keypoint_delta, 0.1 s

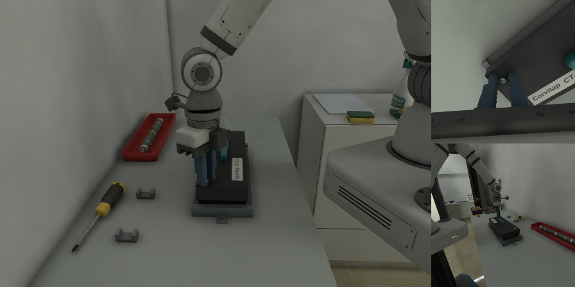R -28 341 560, 1 100 0, 60 0 80, 17. Base. Camera 422, -1 43 90, 100 2 0

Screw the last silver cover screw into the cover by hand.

R500500501514500491487501504
